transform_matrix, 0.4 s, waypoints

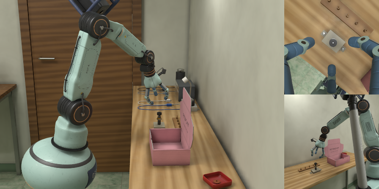R 311 337 170, 25 31 -92, 28 -93 -24, 70, tips 0 -43 145, 37 21 146, -37 22 146. Base. Camera 394 -1421 681, -9 96 -27, 100 9 0
matrix: 0.926 0.280 0.252 0.311 0.197 -0.930 0.309 0.337 0.321 -0.237 -0.917 0.170; gripper: 0.070; thumb: 0.000 -0.043 0.145; index: 0.037 0.021 0.146; middle: -0.037 0.022 0.146
base: 0.000 0.000 0.000

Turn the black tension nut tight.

matrix: 0.862 0.323 0.391 0.300 0.111 -0.872 0.476 0.326 0.495 -0.367 -0.788 0.216; gripper: 0.069; thumb: 0.000 -0.042 0.145; middle: -0.037 0.021 0.145
